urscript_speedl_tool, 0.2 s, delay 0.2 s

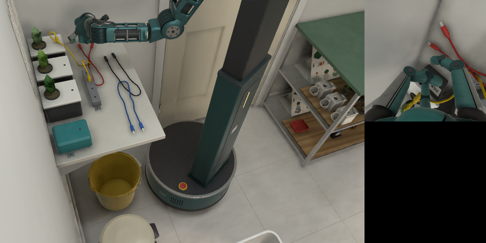R -326 976 1164, -47 80 37, 17 50 -85, 30, tips 0 27 115, 19 11 153, -19 11 152. Base. Camera 1060, 9 79 61, 99 -12 0

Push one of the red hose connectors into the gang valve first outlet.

speedl(in_tool([0.018, 0.020, 0.040, 0.03, 0.36, -0.34]), a=5)
rq_move(202)
set_thumb([0.000, 0.000, 0.000])
set_index([0.000, 0.000, 0.000])
set_middle([0.000, 0.000, 0.000])
set_base([0.000, 0.000, 0.00])
